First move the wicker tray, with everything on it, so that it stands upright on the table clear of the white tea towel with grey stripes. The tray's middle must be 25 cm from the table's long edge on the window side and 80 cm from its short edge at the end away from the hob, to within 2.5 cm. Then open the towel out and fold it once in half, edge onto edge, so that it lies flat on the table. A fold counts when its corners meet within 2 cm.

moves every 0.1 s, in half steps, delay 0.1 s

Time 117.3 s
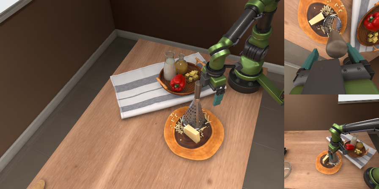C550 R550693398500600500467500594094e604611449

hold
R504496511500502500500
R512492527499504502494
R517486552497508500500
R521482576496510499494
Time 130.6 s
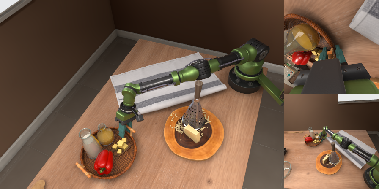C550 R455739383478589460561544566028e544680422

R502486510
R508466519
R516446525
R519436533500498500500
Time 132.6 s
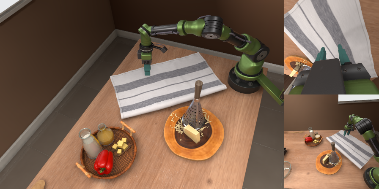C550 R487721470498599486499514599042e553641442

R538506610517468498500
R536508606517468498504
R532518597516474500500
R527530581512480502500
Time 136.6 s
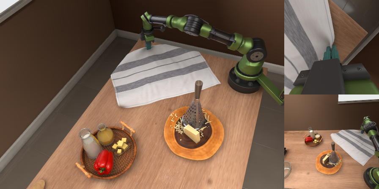C550 R486738537496599513472487595006e542662476

hold
hold
hold
hold
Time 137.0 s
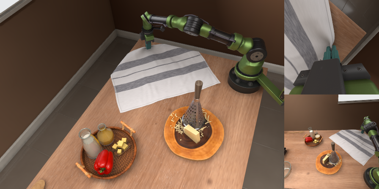C550 R486738537496599513472486595006e542662475

hold
hold
hold
hold
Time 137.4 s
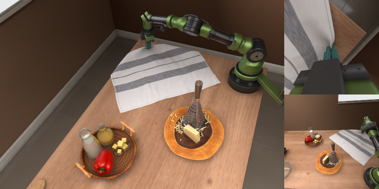C550 R486738536496599513472486595006e542662475

hold
hold
hold
hold
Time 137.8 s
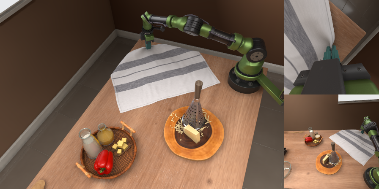C550 R486738536496599513472486595006e542662475

hold
hold
hold
hold
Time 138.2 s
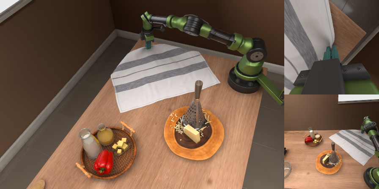C550 R486738536496599513472486595006e542662475

hold
R504492488509500502500
R508482473517500504500
R512474456525498507500
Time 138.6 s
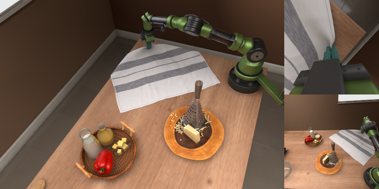C550 R487736534494598520472480594006e542658469

R517470447531498509500
R518474443535500510500
R518482443535500510500e522482379
R519488441534500509500
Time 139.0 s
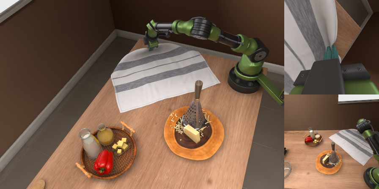C550 R491730522486589543474455586005e547649445

R520490439534500509500
R523492433525500507500
R523496426515500504490
R524498422
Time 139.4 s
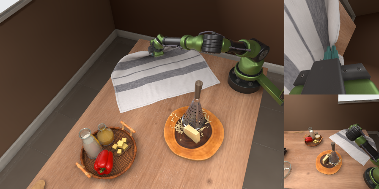C550 R495729508481579558477439576005e554650423

R524500419
R521502419e543510437
R518502420498502499500
R513502416493508497500
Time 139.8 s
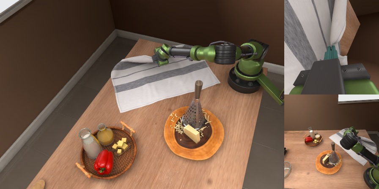C550 R500729490482579559477439576002e564652409

R509504415485514496500
R506506413481516495500
R506508413478516495500
R510510421472508493500
